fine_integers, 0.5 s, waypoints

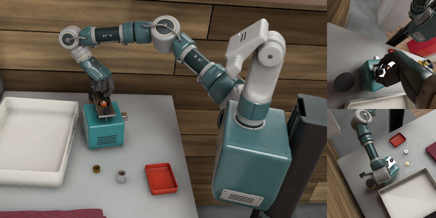R 543 -306 170, -1 0 -100, -99 17 1, 30, tips 16 24 125, 23 70 125, 7 69 125, -10 40 66, -22 39 60. Base. Camera 183 781 953, 9 -80 -59, -98 -19 11
54319,-30582,16963,20246,-23953,-128,3035,1559,2399,12453,2350,6951,12521,654,6916,12508,-959,4006,6590,-2152,3880,5962,0,0,0

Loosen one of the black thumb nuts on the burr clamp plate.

54307,-30447,16972,5157,-30929,-174,2591,1459,2799,12453,2350,6650,12521,654,6615,12508,-965,4039,6571,-2111,3888,5908,-12,-3,-5
